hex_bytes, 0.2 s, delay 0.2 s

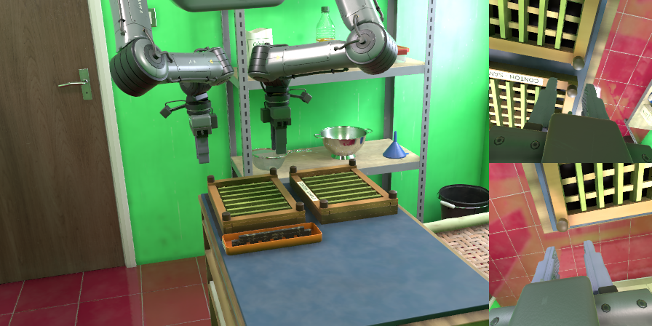R -139 458 1399, 1 100 0, 20 0 -98, 35. L 72 457 1441, 0 100 0, -20 0 98, 35. Base. Camera 594, -2 33 95, 100 5 0

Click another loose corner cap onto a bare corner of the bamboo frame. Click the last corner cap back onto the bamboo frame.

7FD8047F2800800800A097F98017F4800800800A0A800800800
